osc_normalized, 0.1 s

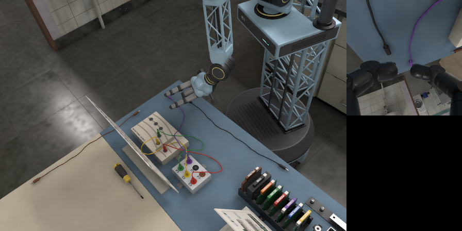R 535 131 83, 40 -41 -82, 92 18 36, 17, tips 0 -22 158, 30 123 158, 0 19 160, -30 124 157. Base. Camera 817 1086 1157, -12 -63 -77, -93 34 -13

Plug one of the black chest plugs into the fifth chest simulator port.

[-0.003, -0.050, -0.060, -0.043, 0.064, 0.040, 0.77, 0.000, 0.000, 0.000, 0.000, 0.000, 0.000, 0.000, 0.000, 0.000, 0.000, 0.000, 0.000, 0.000, 0.000, 0.000]
